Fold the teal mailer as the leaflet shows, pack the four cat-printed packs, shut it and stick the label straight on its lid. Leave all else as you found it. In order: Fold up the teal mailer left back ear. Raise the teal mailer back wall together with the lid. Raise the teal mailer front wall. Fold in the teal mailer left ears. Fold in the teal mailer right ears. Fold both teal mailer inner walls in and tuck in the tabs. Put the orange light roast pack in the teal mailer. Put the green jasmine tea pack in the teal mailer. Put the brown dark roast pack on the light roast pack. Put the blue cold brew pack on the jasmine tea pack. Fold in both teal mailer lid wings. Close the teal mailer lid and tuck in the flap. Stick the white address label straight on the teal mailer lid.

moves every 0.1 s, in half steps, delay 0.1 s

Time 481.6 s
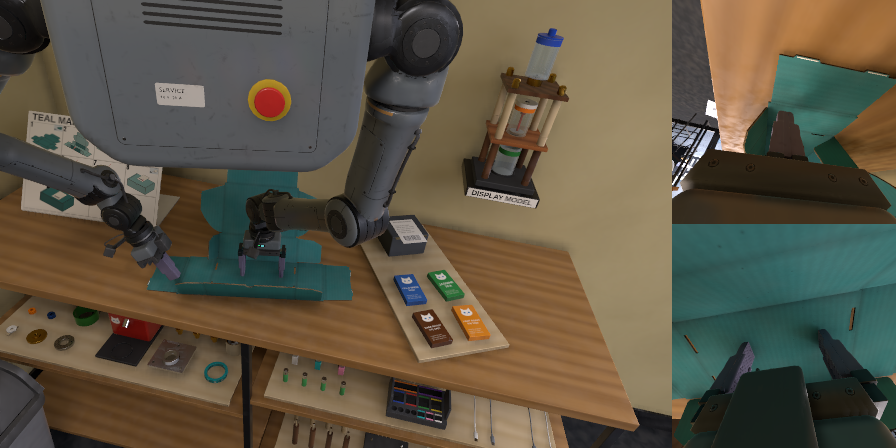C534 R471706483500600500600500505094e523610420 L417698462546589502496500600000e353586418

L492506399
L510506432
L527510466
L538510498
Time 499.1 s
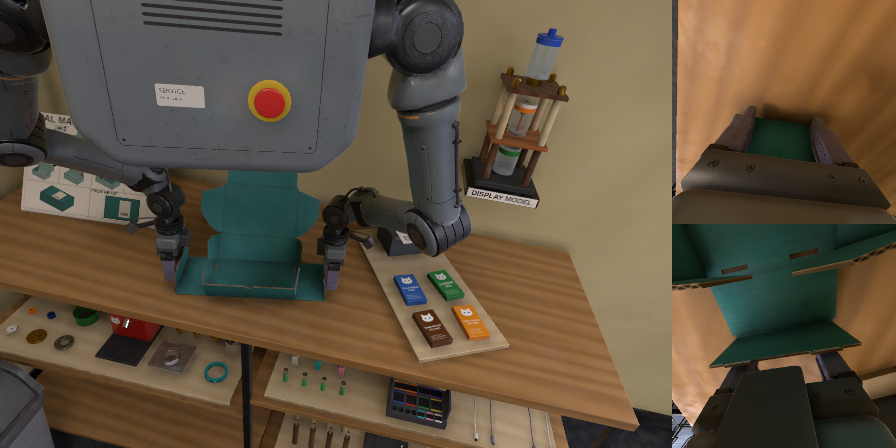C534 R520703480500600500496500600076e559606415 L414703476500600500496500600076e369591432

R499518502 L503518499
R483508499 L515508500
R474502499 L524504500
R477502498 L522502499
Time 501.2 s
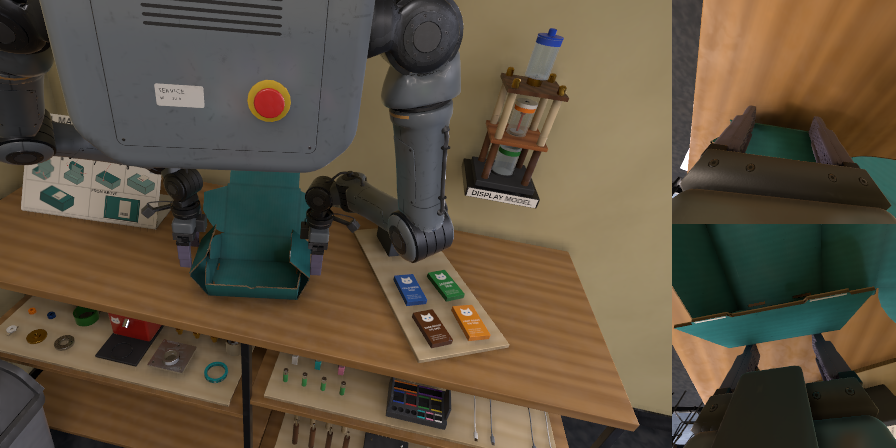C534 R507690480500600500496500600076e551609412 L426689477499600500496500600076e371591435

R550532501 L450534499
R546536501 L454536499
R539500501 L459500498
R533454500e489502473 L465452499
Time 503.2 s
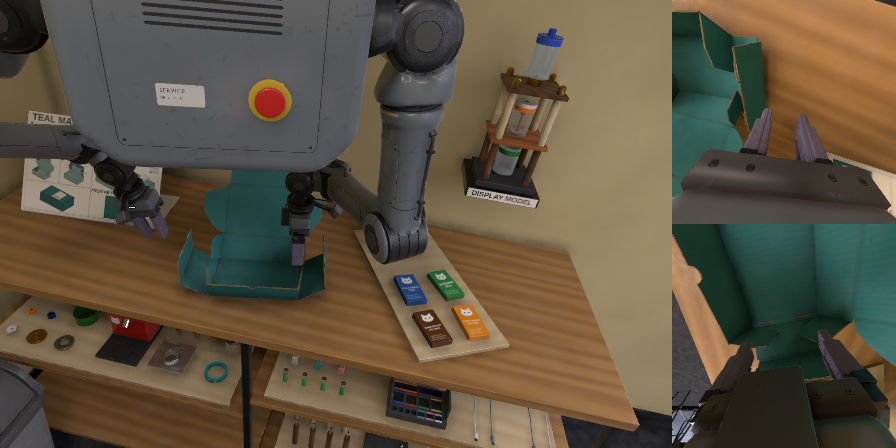C534 R495681479500600500496500600094e541610411 L404677480524596514403524504034e349585410

hold
hold
R509504509 L500500500
R518508517
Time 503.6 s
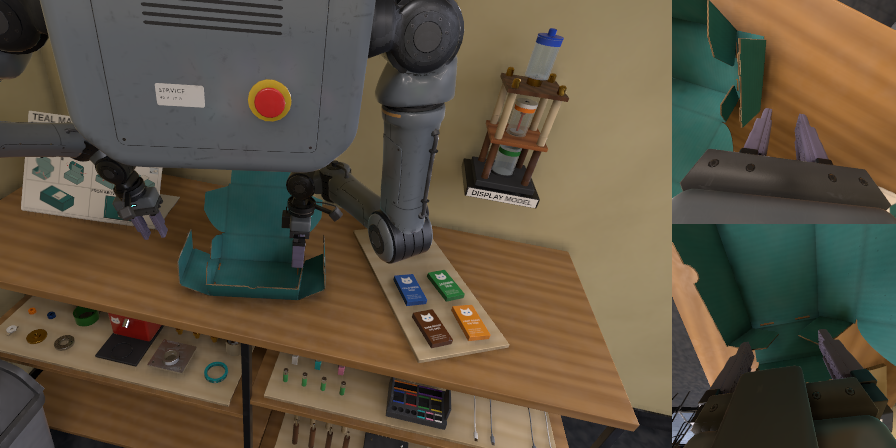C534 R495682479500600500496500600094e542610412 L404677480524596512403524497034e350585411

R516514514
R505520503 L502504501
R502518492 L511528501499500502500
R501512489 L522552501
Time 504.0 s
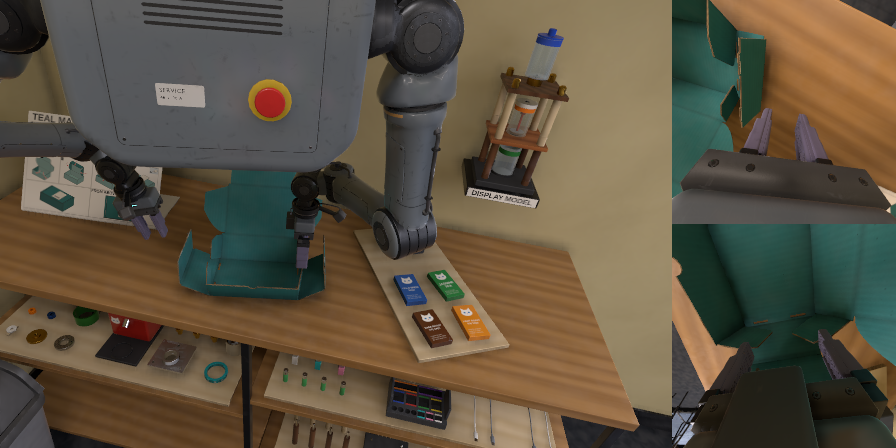C534 R498685481500600500496500600094e545610415 L404677480524596512403524497034e351585411

R501516489 L524558500499500502500
R499522493498500499478 L522552501e527520513
R499526497 L525550503502498501500e526518510
R499530497495500502460 L530546503506498496504
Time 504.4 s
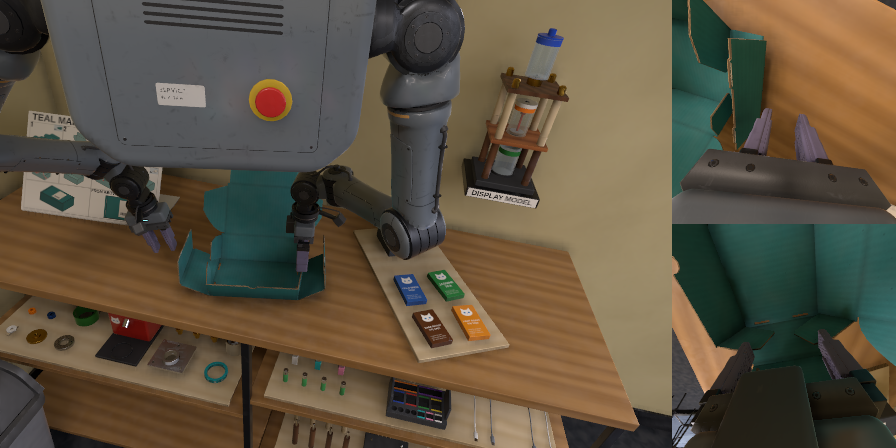C534 R498686480500600502497498600093e548609415 L409689480523597511403523497034e357590414

R499534493493498501460 L537518497511496481500
R495536491493498501460 L538486498516494466508
R491532496493500501476 L535474501519494460500
R490526498 L537478502519492460511
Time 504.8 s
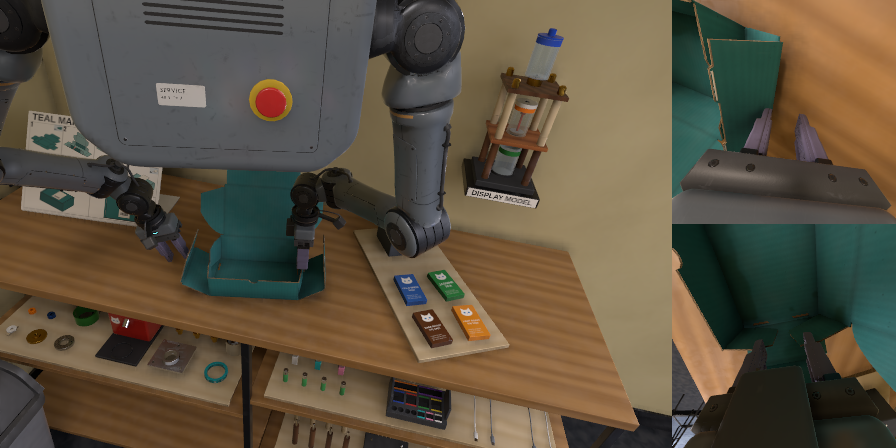C534 R498689480500600502496498600044e550609416 L417693481535592519407537496036e359593410

R489522499 L537484502517490459500
R488522497 L539490501516490461500
R487522499 L551490499517488477500
R490522498 L562488500518488495500
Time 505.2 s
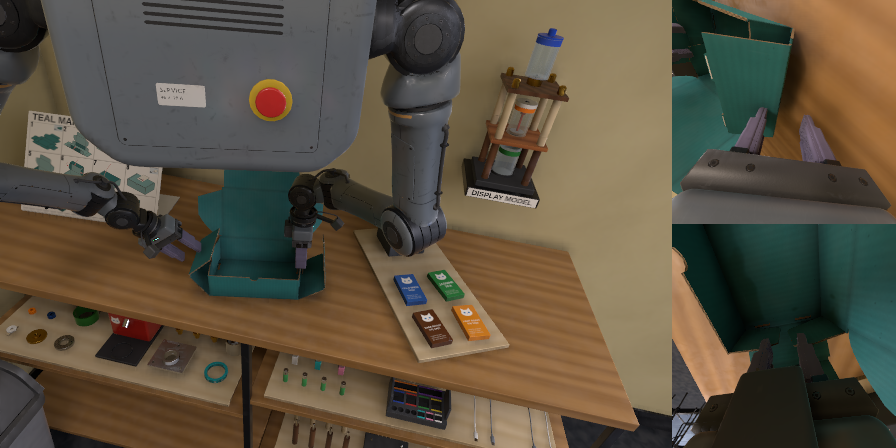C534 R497689480501600501497499600036e548609417 L426690481559574534423563497047e359595402

L557486500512490508500
L544484501508492517500
L537486502507494519500
L533492500507496519500
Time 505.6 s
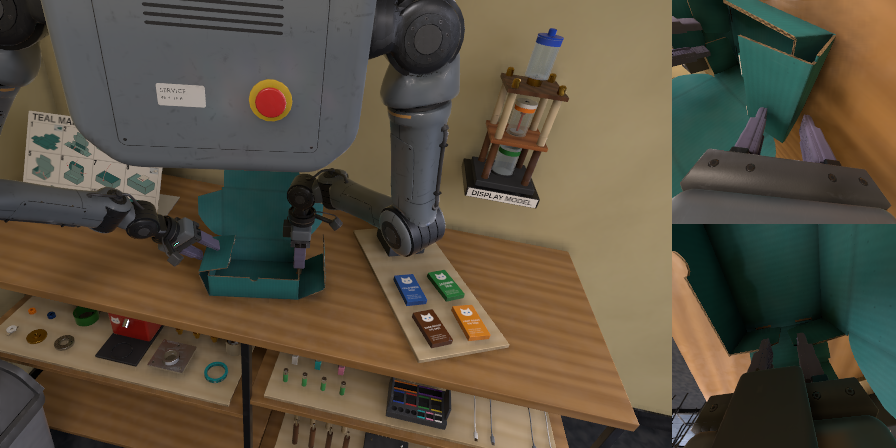C534 R497689480501600501497499600036e548609417 L438687481553571546421561497047e365598395

L522496499
hold
L497498501
hold
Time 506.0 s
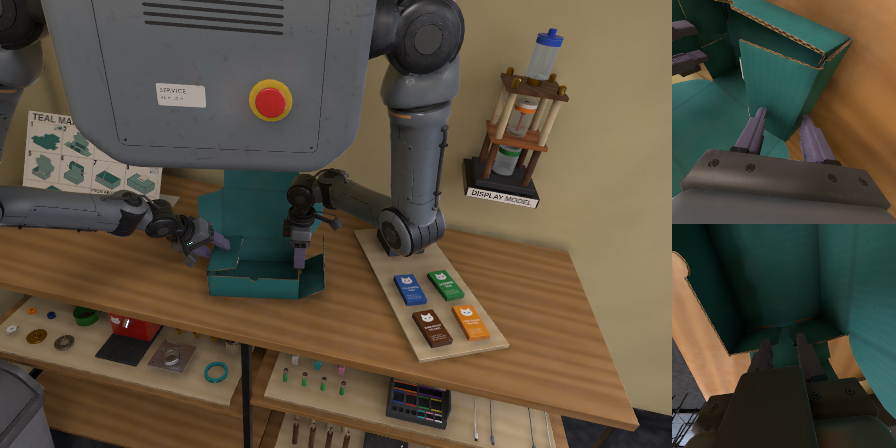C534 R497689480501600501497499600036e548609417 L443686481546574549416555497048e368600394

hold
hold
L495498502
hold
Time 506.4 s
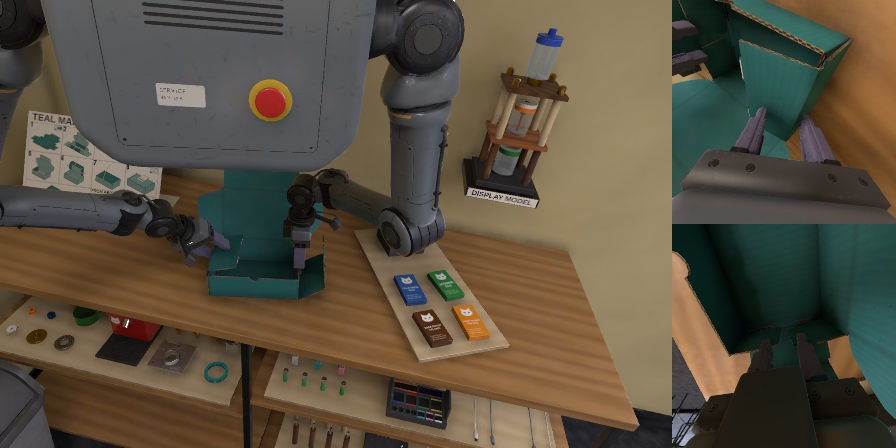C534 R497689480501600501497499600036e548609417 L443686481547574549416555497048e368600394

hold
hold
L500500500505496513500
L503502499508494526500e514508493
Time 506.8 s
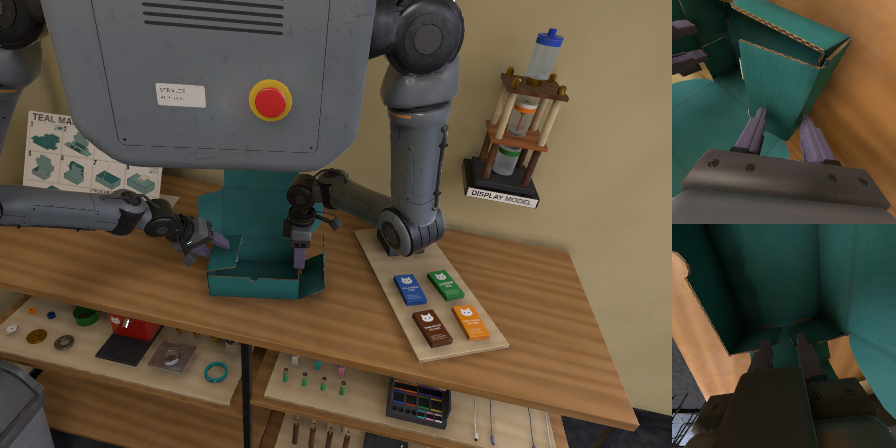C534 R497689480501600501497499600036e548609417 L443686481547574549416555497047e367600394

L506506496505496531500
L503506499502498534500
L503508499500498538500
L503510499498500537500
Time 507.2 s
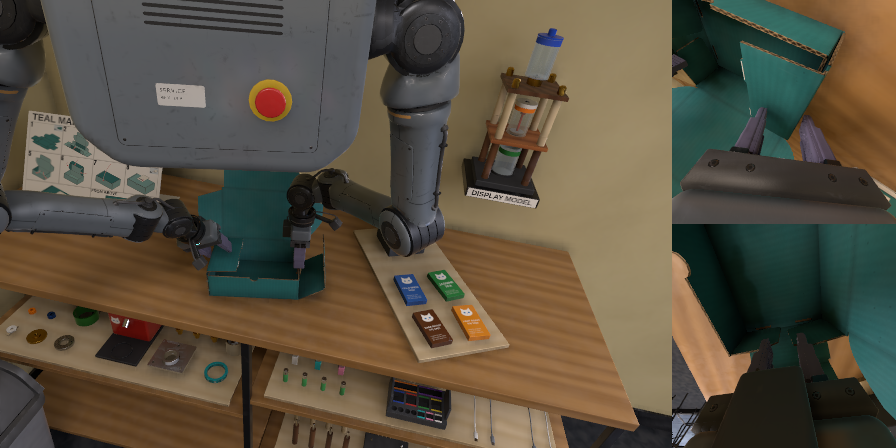C534 R497689480501600501497499600036e548609417 L444687481525581553405532496047e373603394

L503514499497500534500
L500520500498500532500
L498528499498500528500
L496534500499500522500
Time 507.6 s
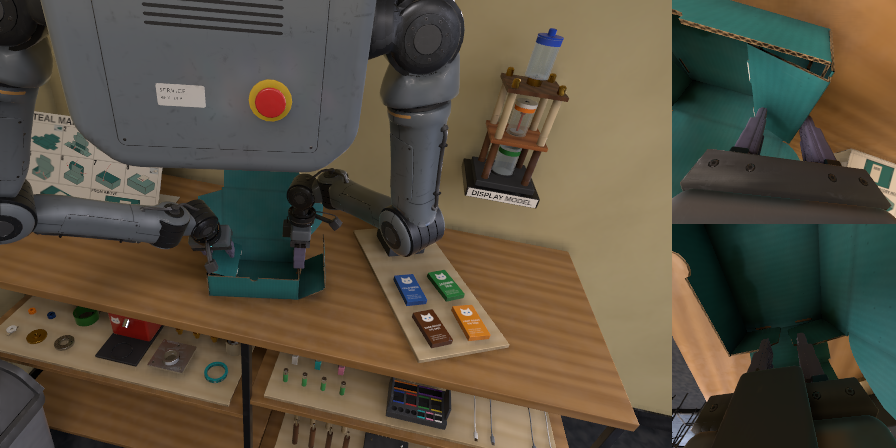C534 R496689480501600501497499600036e548609417 L445690481506585552401510496047e379605399

L491538500
L487538500500500504490
L483534499499500502486
L481526498500500500462e500500504
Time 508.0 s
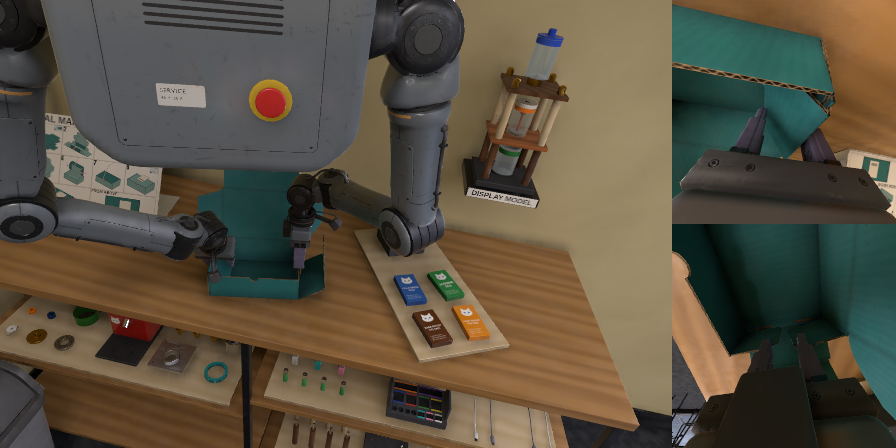C534 R496689480501600501497499600036e548609417 L444697481498586551400500496048e385607402

L477514498500498504500e495498506
L475504497498498508490
L478502496498500510490
L479502497499500513490
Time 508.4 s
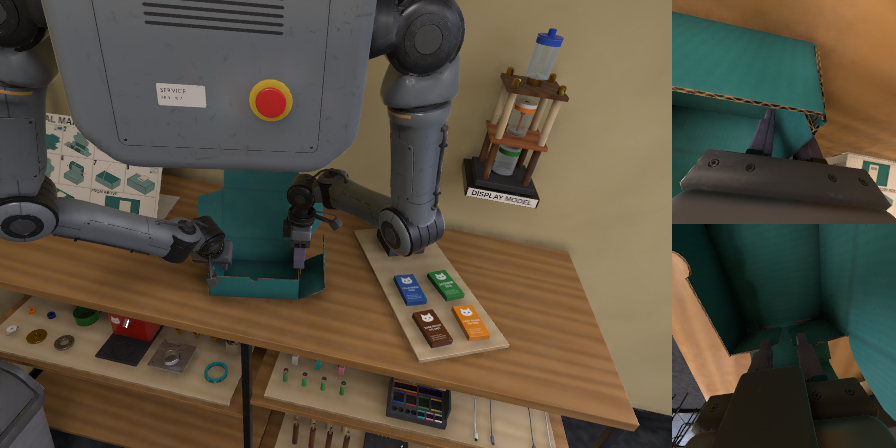C534 R497690480501600500497500600036e547609417 L442700481498586552400500496025e384607403

L481504498499498513490
L485504500498498508473
hold
hold
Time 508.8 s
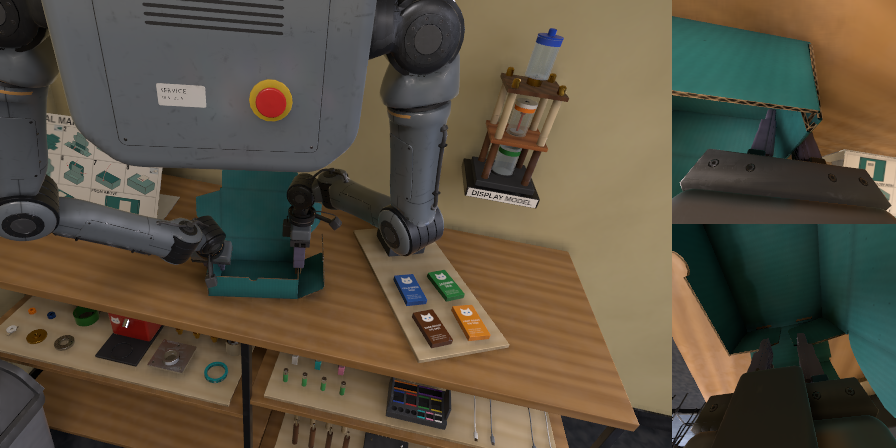C534 R496690480500600500497500600036e547609417 L440700481495586551400497496021e384607403

hold
hold
hold
hold
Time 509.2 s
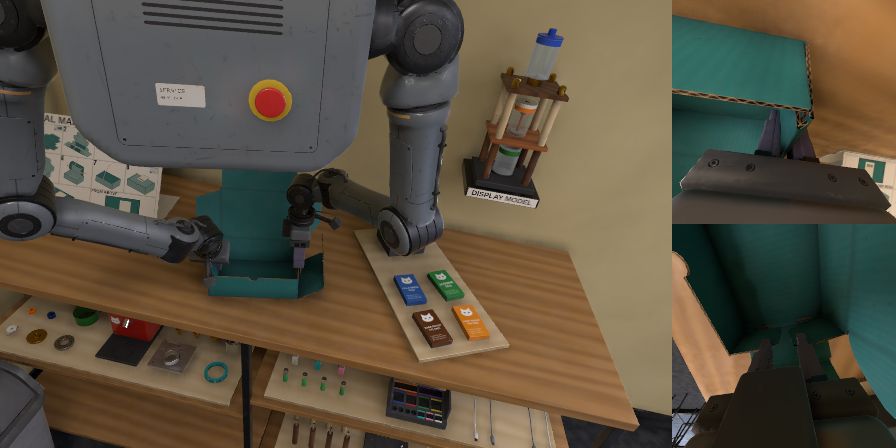C534 R496690480501600500497500600036e547609417 L440700481496586551400498496015e384607403

hold
hold
hold
hold
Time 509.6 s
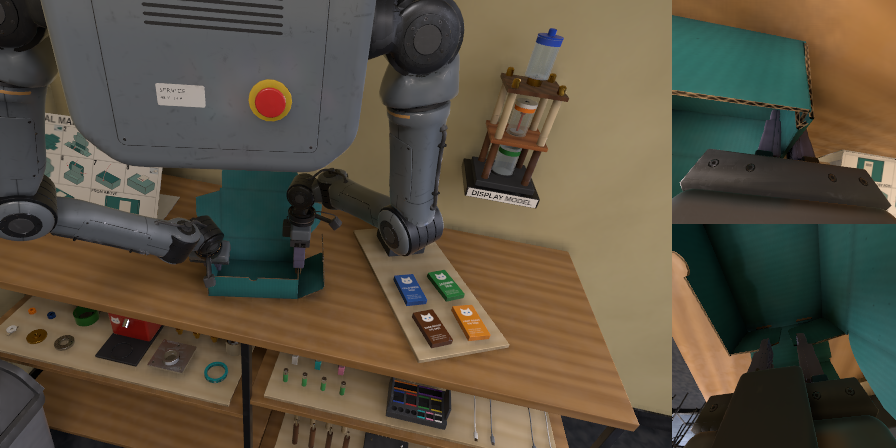C534 R496690480501600500497500600036e547609417 L440700481495586551400497495014e384607403

hold
hold
hold
L498508499500500504508
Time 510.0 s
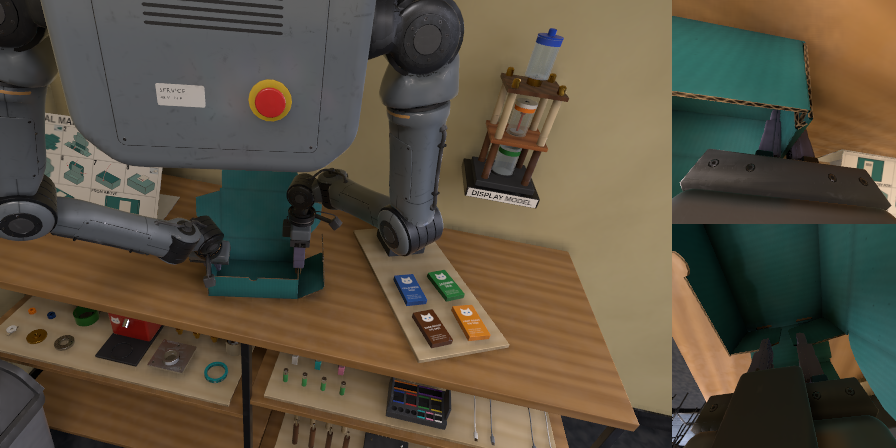C534 R496690480501600500497500600036e547609417 L439700481495586551400497495013e384607403

L498516499
L498524499
R497518496499498502524 L498532499
R497500496 L498538499501500507508
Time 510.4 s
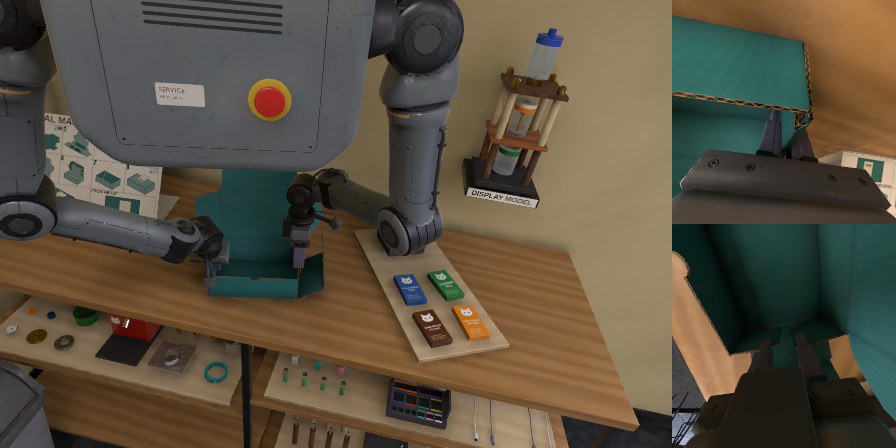C534 R496690480501600500497500600036e547609417 L440700481495586551400497495014e384607403

R500482496500502500500 L496528498498502508508
R508450497502512501497 L495526497499502513500
R522426499505524503497 L492522498502500514510
R538438500508546506500 L494520499503500512505
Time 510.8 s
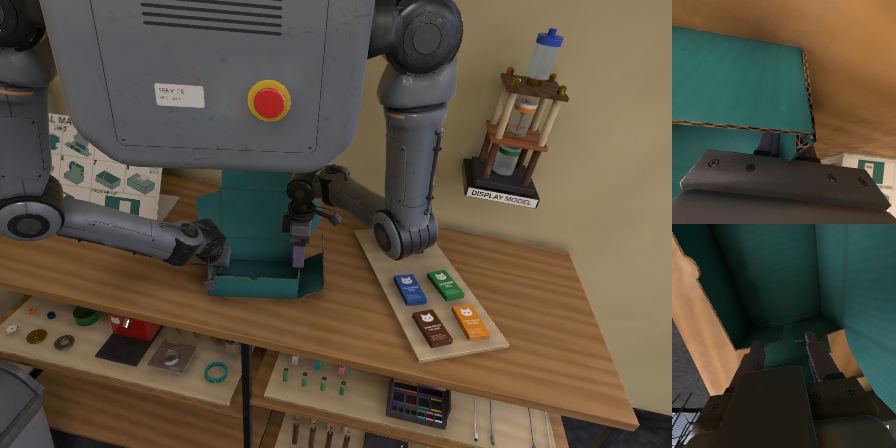C534 R496684480500600500500500600060e544610413 L439703481492586550400493496016e387608404

R547462500510566511497
R552476502510572516497
R556484502512570517497
R557492505508568517500
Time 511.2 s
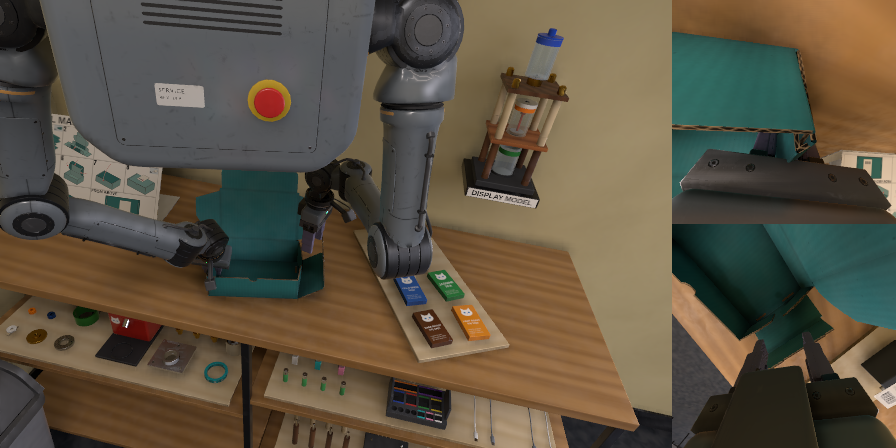C534 R507673481492599510549495587039e542609394 L438703481488587549401489496021e388608405

R557496506501566516497
R550502510494562517500
R547508509491554515497
R527508504494532508500e474502514
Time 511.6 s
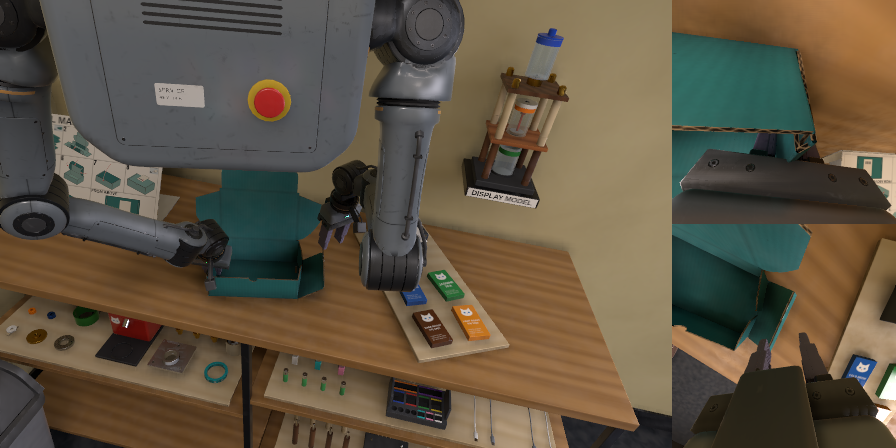C534 R517673482487598515582502557042e532609389 L439703481488587549401489496021e388608405

R511502501497510501500e533504515
Re554504516
R500500500500500500497e556502517
Re560498517
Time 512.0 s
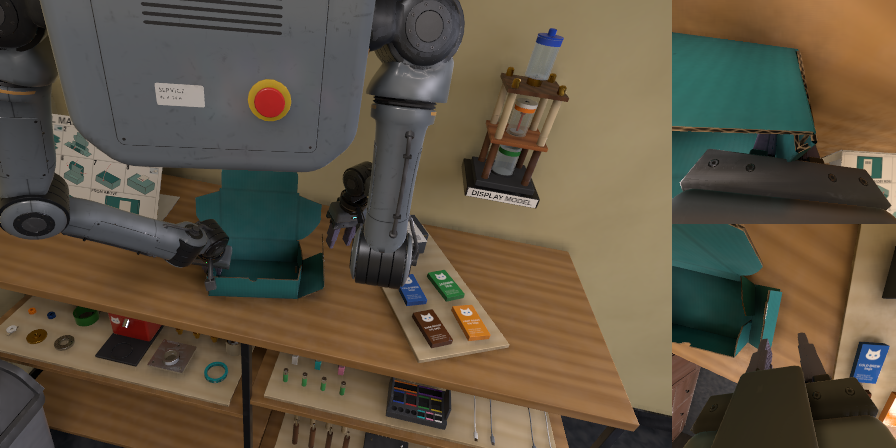C534 R521673483485598514589507545039e534609393 L439703481488587549401488496021e388608405

Re566496520
Re569492523
Re572488525
Re575484528
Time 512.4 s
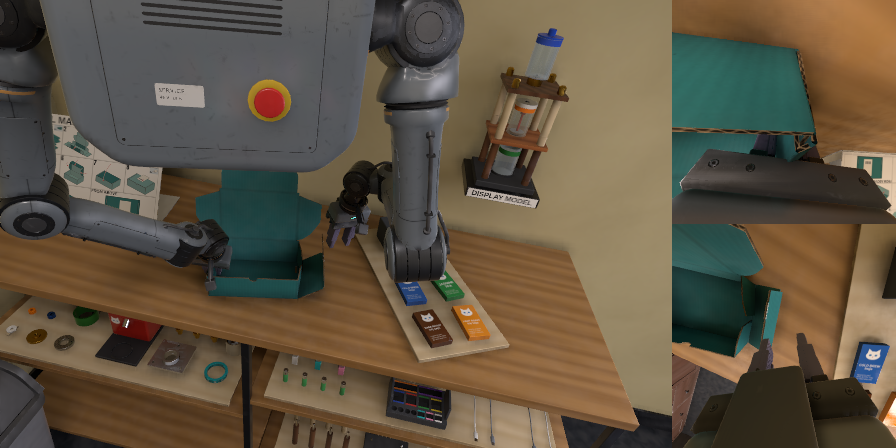C534 R521674483485598514589507545036e548608397 L439703481488587549401488496021e388608405

Re573480532
Re572476536
R500500500499500502497e570472539
Re566468542
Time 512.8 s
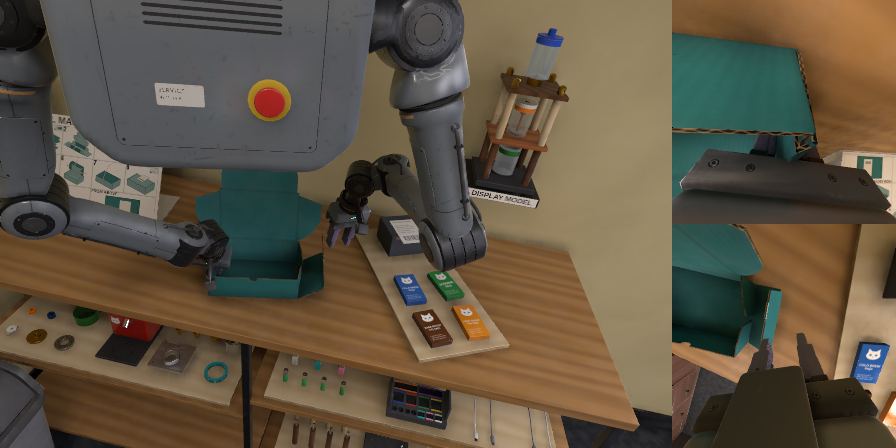C534 R521674483485598514589507545036e565604404 L439703481488587549401488496021e388608406

Re564466543
R511504501496510503500e549472532 L500514500506498496497
R531510505490532511500e523486508 L505510503506498487500
R544514510485548517500 L506506501507500485496
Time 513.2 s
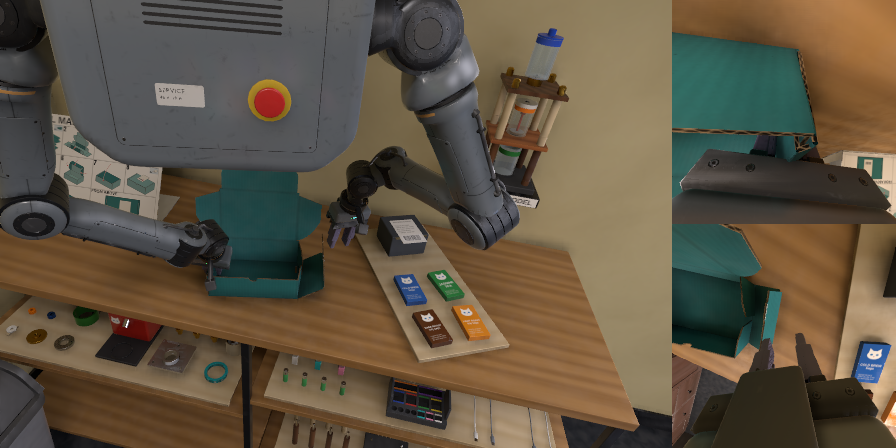C534 R521674483485598514591508541033e578597412 L439703481489587549401490496021e388608405

R548516511484552519500 L506504501506500487500
R538514509486540516500 L504504500504500491497
R519508502492520507500 L502504501
L500504500504500500497
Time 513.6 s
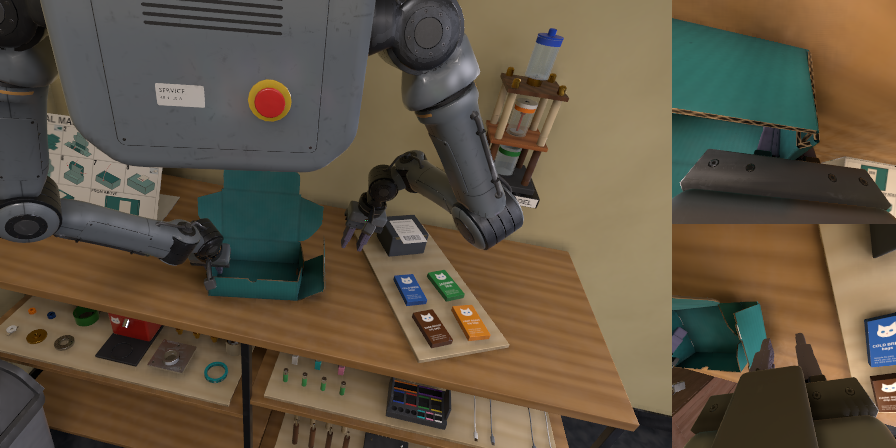C534 R531677485476597509597524505033e578597411 L440703481497587550400500496015e385607403

R500500500500500500500
L500506500503500499500
hold
hold
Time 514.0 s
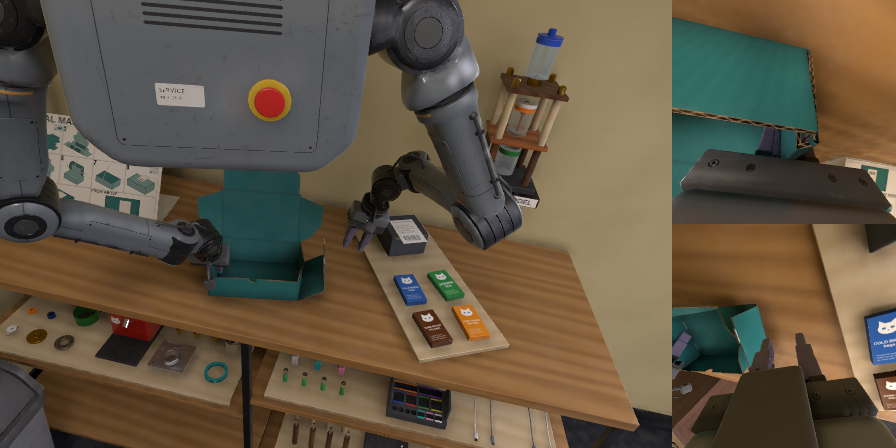C534 R531677485475596509597524504033e578597411 L440703481498586550400500496014e385607403

R491524496
R480546491501502498500
R476548489
R477544492501502498500
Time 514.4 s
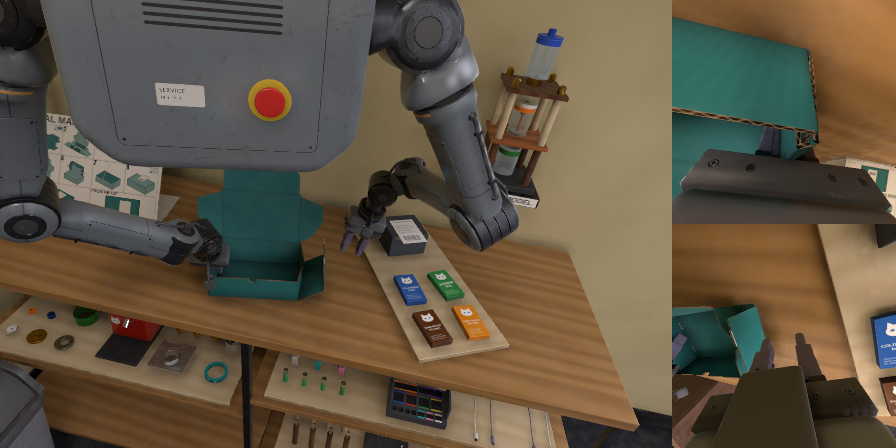C534 R529682485476597510597524503033e576598410 L440703481498586550400500496014e385607403

R475548497503502499500
R468546498505502504505
R461520497510504520500
R461494497515506534510
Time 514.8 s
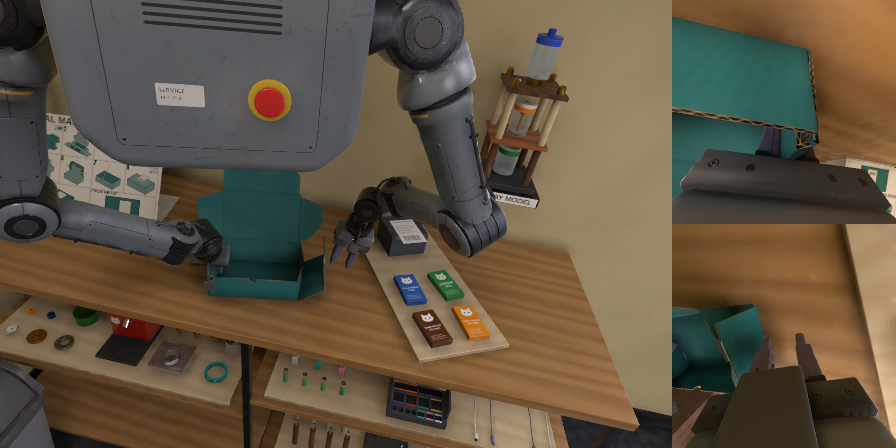C534 R523692484475596511597525502033e571601410 L440703481498586550400500496014e385607403

R466484497516506541500
R466488497515508543514
R468494498514510542500
R463496498515510538500
